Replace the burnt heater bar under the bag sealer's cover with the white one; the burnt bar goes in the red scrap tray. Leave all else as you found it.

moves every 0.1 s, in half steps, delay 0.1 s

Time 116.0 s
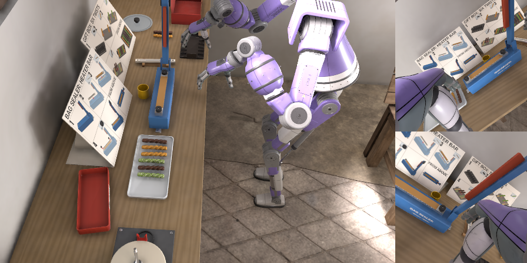C547 R506764628500600500400500509096t515488623i521606624m504606625r487607622e576756670 L524750546500600500600500492096t515512623i521394624m504394625r487393622e592743498

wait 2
Li501500500r500511501
Li502500500m501500500r500542494
Li502500500m502500500r502563467
Lr503550448
Lr502523456
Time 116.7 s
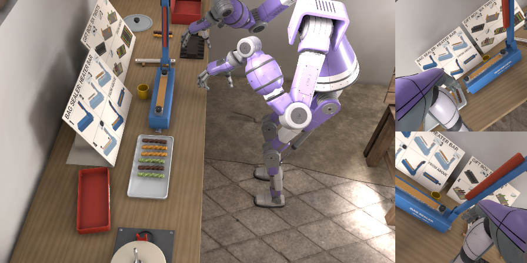C547 R506764628500600500400500509096t515488623i521606624m504606625r487607622e576756670 L524750546500600500600500492096t515512623i523395624m505394625r488438613e592743498

Lr501504479
Lr500500492
Li500502501r500499496
R507502514500498500500 L497506513t500494501i500509501m500506500
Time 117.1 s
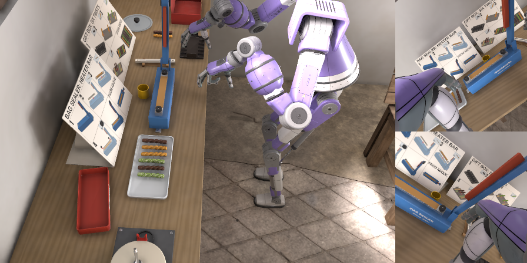C547 R506764628500600500400500509096t515488623i521606624m504606625r487607622e576756670 L524750546500600500600500492096t515512623i523394624m506394625r490461569e592743498

R519504537500496500500 L490518533500502500500t500489501i500514501m500512500
R532508561500492500500 L482530555t500489501i501512500m500512500
R539510578500490500500 L476538571500504500500t500488500i501510500m500512500
R546512588500488500500 L477540586499508502500t500487500i500511500m500512500
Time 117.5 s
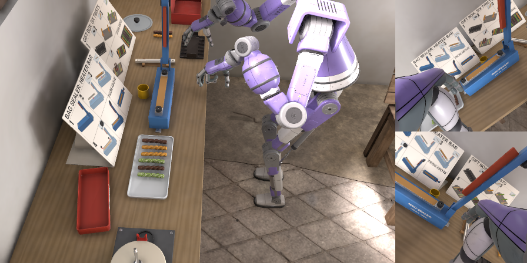C547 R510765635500600500400500506096t515488623i521606624m504606625r487607622e581757676 L522754552500600501600500491081t515502624i523408626m506404625r490460566e588745501

R549512594500488500500 L481540594499512502500t500487500i500512500m500512500
R550512595500488500500 L490532599500514500500t500488500i500511500m500512500
R549512597500488500500 L503522602502516501500t500489500i500512500m500512500
R548512595500488497500 L516512602502520501500t500490500i500506500m500511500
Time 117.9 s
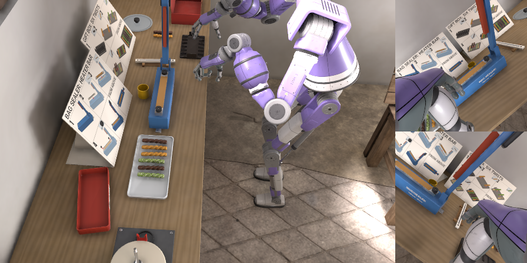C547 R520767653499600500400499497096t515488623i521606624m504606625r487607622e597756693 L519762571500600500599499484051t515487624i524422626m506419625r490460566e579752514

R549514594500488497500 L521508602500524500500t500492500i500505500m500505500
R550514595500486500500 L522504600500526500500t500498500m501504500
R552512596500486500500 L522504595500524500500i500501500m501500500
R550510595500488500500 L520504582500520500500t501493499i499505499m500505499r500500499
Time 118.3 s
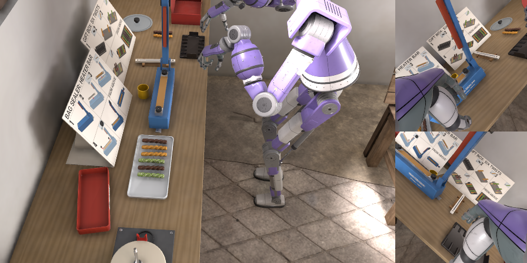C547 R530770673500600500401500487096t515488623i521606624m504606625r487607622e617747707 L522764593500600500595500468033t515477624i524430626m506429625r490460566e572756528

R549512594500488500500 L517504572502518501500t500498500i500501500m500501500r501500500
R548514595500488500500e576468507 L514502561502516501500t500493499i500504499m500504499r500500499
R549512594501488498500e564478496 L513502553501514498500t499502500i500498500m500499500r500500501
R549512591501490498500 L507500538501510498500i500498500
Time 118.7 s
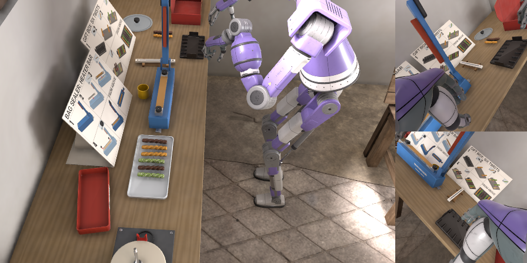C547 R540772693499600500402499478096t515488623i521606624m504606625r487607622e635737713 L526764608499600500590500456026t515474624i524433625m506432625r490460566e569758538

R545512586501490498500 L503500518
R539512578500490500500
R534508568500490500500 Lr500500499
R529508559501492498500
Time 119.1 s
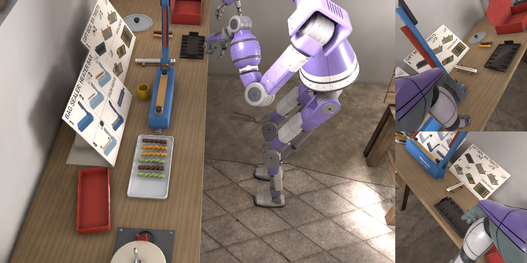C547 R550774711499600499404499471096t515488623i521606624m504606625r487607622e645734711 L527764613500600500587500452029t515476624i524431625m506431625r490460567e568757542

R527508552501494498500
R518506534501496498500
R508502515
hold
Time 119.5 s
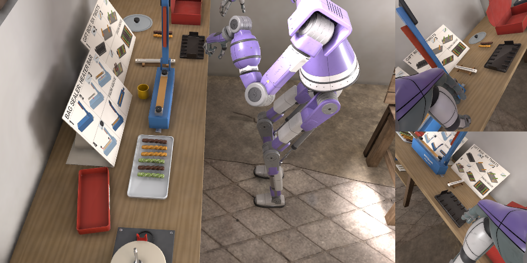C547 R555776721500600500406500466096t515488623i521606624m504606625r487607622e647733711 L527764613500600500588500452030t515476624i524431625m506431625r490460566e568758542

hold
hold
B503502501
B509506503
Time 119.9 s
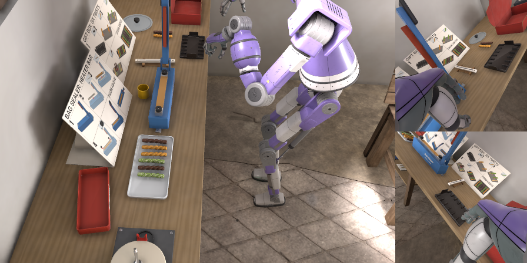C547 R555776722500600500406500466096t515488623i521606624m504606625r487607622e647733711 L527764613500600500588500452030t515476624i524431625m506431625r490460566e568758542

B519513505
L495502496500500500500 B529520508
R495500496 B538526511
B544530513
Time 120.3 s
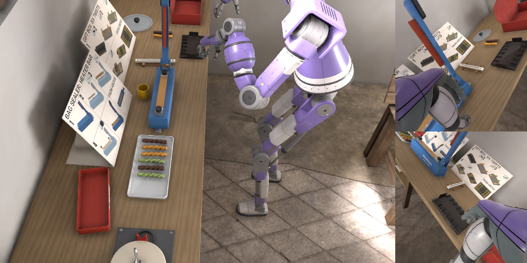C547 R544776715500600500407500464096t515488623i521606624m504606625r487607622e638733708 L518764606500600500588500453030t515476624i524431625m506431625r490460566e562758537

B549534514
B552537515
L498500499 B554538516
B553537516
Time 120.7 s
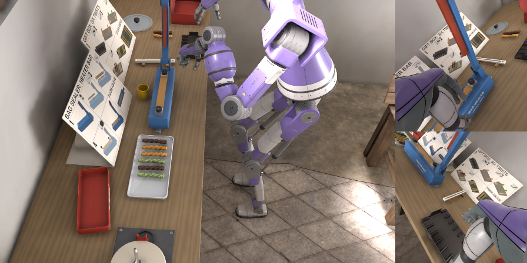C547 R518776699500600500408500460096t515488623i521606624m504606625r487607622e614733696 L496764589500600500590500457030t515476624i524431625m506431625r490460566e544758522

B550535515
B546532513
B540528511
B531522509
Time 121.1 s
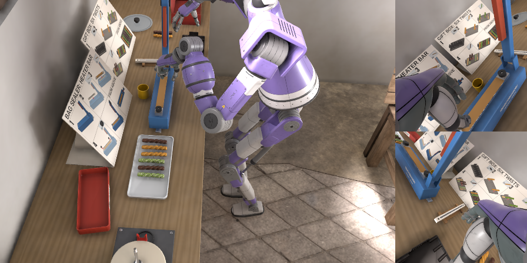C547 R492776682500600500410500457096t515488623i521606624m504606625r487607622e587733682 L475764571500600500592500461030t515476624i524431625m506431625r490460566e525758506

B522515507
L505498504 B513508504
hold
hold
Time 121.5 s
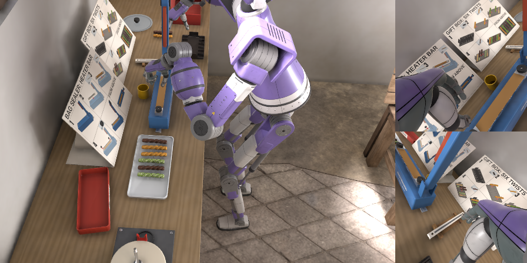C547 R482776675500600500411500455096t515488623i521606624m504606625r487607622e574733675 L466764563500600500593500462030t515476624i524431625m506431625r490460566e516758497

hold
hold
hold
L498518480500490500500
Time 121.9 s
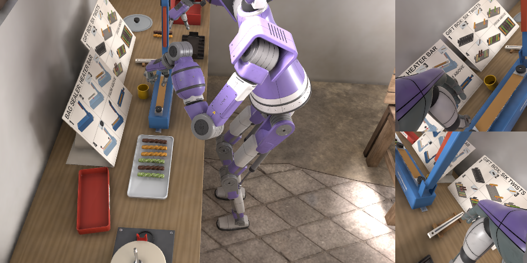C547 R482776675500600500411500455096t515488623i521606624m504606625r487607622e575733676 L467764564500600500593500462030t515476624i524431625m506431625r490460566e516758498

L501534462500480500500
L501552443500470500500
L501556438500466500500
L499560439500470500500
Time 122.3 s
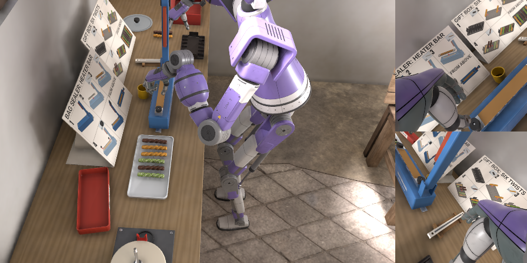C547 R482776675500600500411500455096t515488623i521606624m504606625r487607622e575733675 L467772555500600500597500477030t515476624i524431625m506431625r490460566e522760493

L500558448500476500500
L501558462500482500500
L501554477500486500500
L501546490
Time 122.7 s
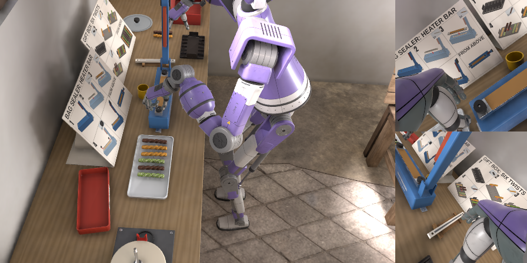C547 R482776675500600500411500455096t515488623i521606624m504606625r487607622e574733675 L467784546500600501600500493030t515476624i524431625m506431625r490460566e533761487

L500536497499496502500
L500520500
hold
L500500500
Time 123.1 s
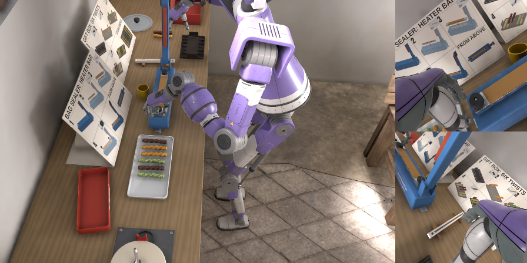C547 R482776675500600500411500455096t515488623i521606624m504606625r487607622e574733675 L467790545500600500600500496030t515476624i524431625m506431625r490460566e537762486

hold
L496500502
L479500506
L465500517e466498518
L475500555e461506546
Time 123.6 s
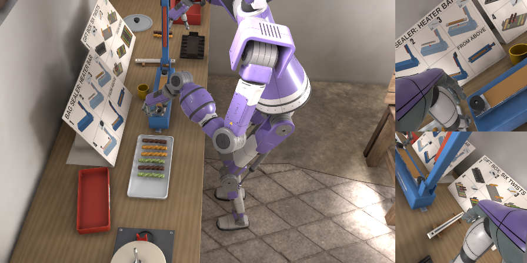C547 R482776675500600500411500455096t515488623i521606624m504606625r487607622e574733675 L464790546500600500600500496030t515476624i524431625m506431625r490460566e536762487

L499500585
L537498571
L567496536t518497502
L551498467t520490501
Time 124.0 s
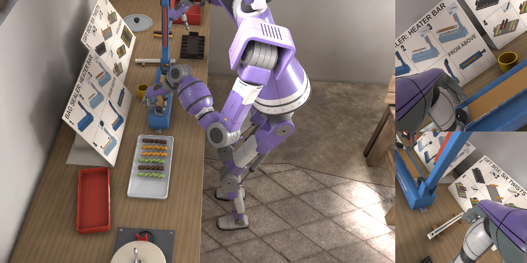C547 R482776675500600500411500455096t515488623i521606624m504606625r487607622e574733675 L467790557500600500600500496034t508480624i524431625m506431625r490460566e531764496

L515502418t505497500
L467504425500498497500t499499500e496478446
L440504472i498507499m499505499e461486493
L448498543t497501500m500501500e450502547
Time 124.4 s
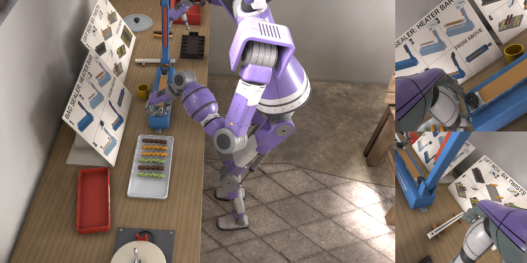C547 R482775675500600500411500455096t515488623i521606624m504606625r487607622e574733675 L466790546500600501600500496030t517475624i524430625m506431625r490460566e537763487

L487498586i500501500e466514574
L537498571m500499500e503516549
L567496533t518495502e535512508
L551498465t515489500e543500458
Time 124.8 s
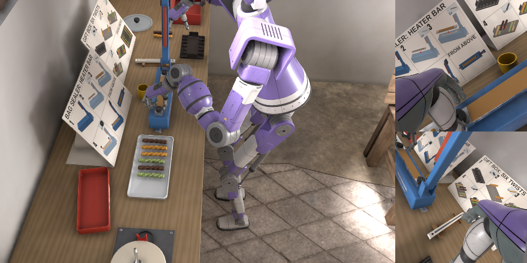C547 R482776675500600500411500455096t515488623i521606624m504606625r487607622e574733675 L467790557500600500600500496034t510480624i524431625m506431625r490460566e531764496

L513500417t503497500e532484425
L467504425m499507499e497480448
L442504472t498501500m500505499
L450500544m500501500
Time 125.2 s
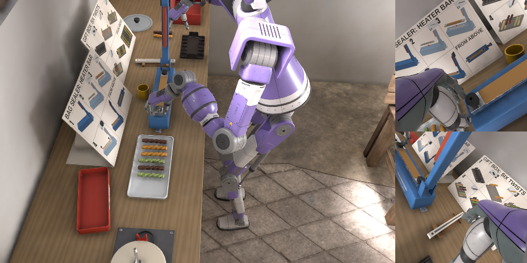C547 R482775675500600500411500455096t515488623i521606624m504606625r487607622e574733675 L466790546500600501600500496030t516475624i524430625m506430625r490460566e536762487

L487500586
L536498572
L567496533t518494501
L548498462t513490500e540496453
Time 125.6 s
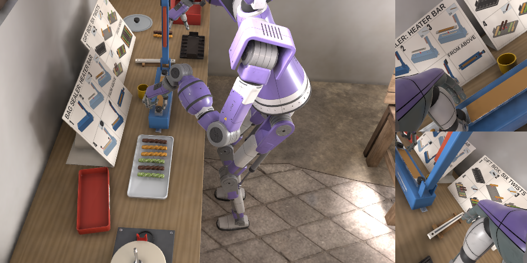C547 R482776675500600500411500455096t515488623i521606624m504606625r487607622e574733675 L467790558500600500600500496034t511480624i524431625m506431625r490460566e531764496

L511500415t502497500e528480421
L467504425e497478445
L442504472t498501500m500505499e467490496
L451498545m500501500e453504549
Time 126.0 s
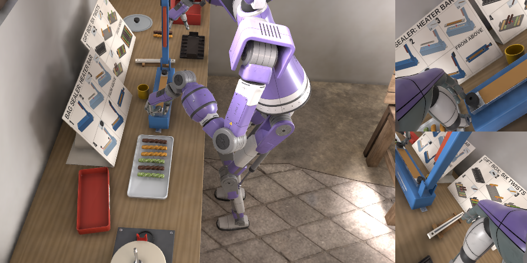C547 R482775675500600500411500455096t515488623i521606624m504606625r487607622e574733675 L466790546500600501600500496030t516475624i524430625m506430625r490460566e536762486

L487498586t499501500
L536498569
L565496532t518493502
L549500463t513489500
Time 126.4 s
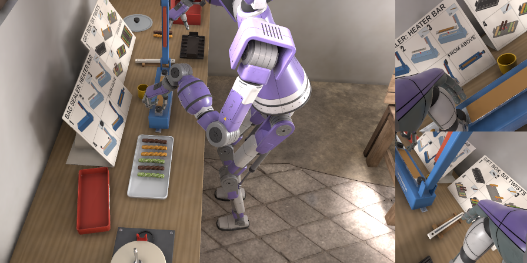C547 R482776675500600500411500455096t515488623i521606624m504606625r487607622e574733675 L467790558500600500600500496034t511480624i524431625m506431625r490460566e530764496

L516500416t503497500e532482422
L486504420t499500500
L474504454m499505499
L475500486t498501500m500501500
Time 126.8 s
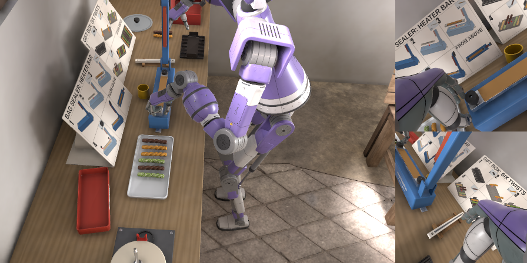C547 R482776675500600500411500455096t515488623i521606624m504606625r487607622e574733675 L469790545500600501600500496030t516475625i524430625m506431626r490460566e537762485

hold
hold
hold
L485498506
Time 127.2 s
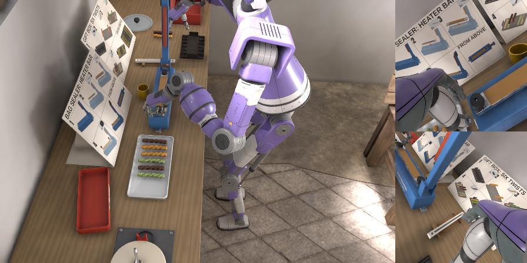C547 R482776675500600500411500455096t515488623i521606624m504606625r487607622e574733675 L466790545500600500600500497029t515476625i524431625m506431626r490460566e535761485

L470498519
L475498557
L500500587
L538498569
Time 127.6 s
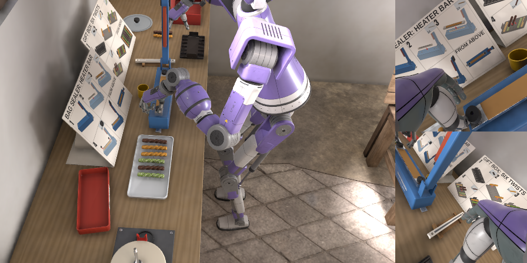C547 R482776675500600500411500455096t515488623i521606624m504606625r487607622e574733675 L462790551500600500600500497031t506478624i524431625m506431626r490460566e531762490

L567496536502500501500t517495501e528512508
L549500463t513491500
L511502415t503498500
L467504425t499500500m498508498
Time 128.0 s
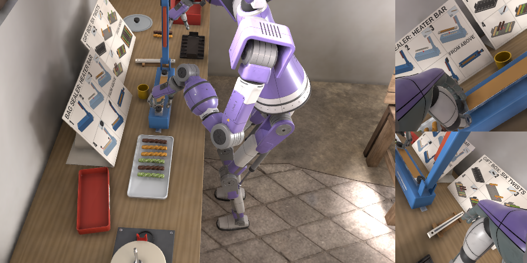C547 R482776676500600500411500455096t515488623i521606624m504606625r487607622e575733675 L471789553499600500600501496035t517475624i524428626m508423627r490460566e534764493

L441504471m499506498
L451498542m500501500
L487500586e465512570
L536498572m500499500
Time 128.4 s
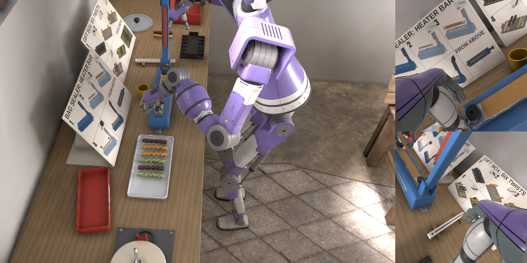C547 R482776675500600500411500455096t515488623i521606624m504606625r487607622e574733675 L462790551500600499600499497032t506478624i524431625m506431625r490460566e531762490

L567496533t517494501
L549500460t510491500
L514502415500500500500t502498500
L468504423t499500500m499508498
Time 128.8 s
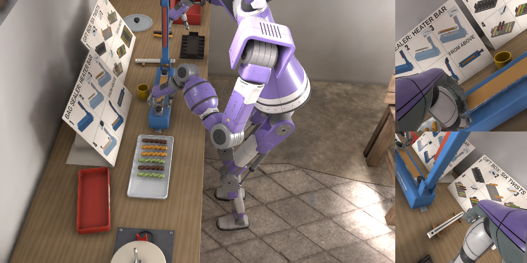C547 R482776675500600500411500455096t515488623i521606624m504606625r487607622e575733675 L471789554499600500600501496035t517475624i524428626m507422627r490460566e534764493

L441504471t498501500m500506499e465486489
L450498544m500501500
L487500586
L536498569
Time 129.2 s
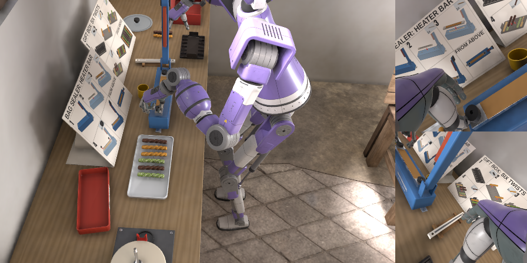C547 R482776675500600500411500455096t515488623i521606624m504606625r487607622e574733675 L463790553501600499600499497036t499482623i524431625m506431625r490460566e529763493

L566496530t518493501
L549500460t511491500
L511502415t502497500e530480421
L468504426t499500500m499509498e495476444
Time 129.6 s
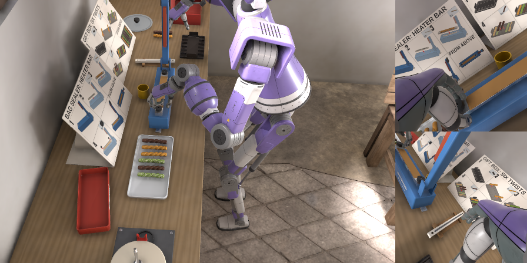C547 R482776675500600500411500455096t515488623i521606624m504606625r487607622e575733675 L471789553499600500600501496035t517475624i525428626m507423627r490460566e534764493

L441504471t498501500
L451498542m500501500
L486498585
L536498569
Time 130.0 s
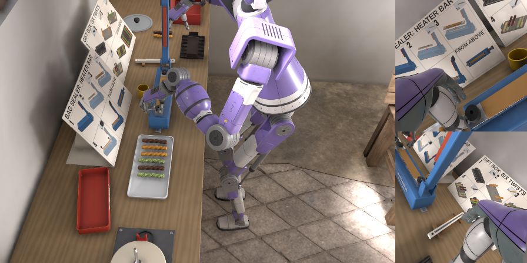C547 R482776675500600500411500455096t515488623i521606624m504606625r487607622e574733675 L462790553501600499600499497035t500482623i524431625m506431625r490460566e529762493

L567498533t517493501
L549500460t511491500e539496451
L513500417t502498500e529480420
L468504423t499500500e498478443
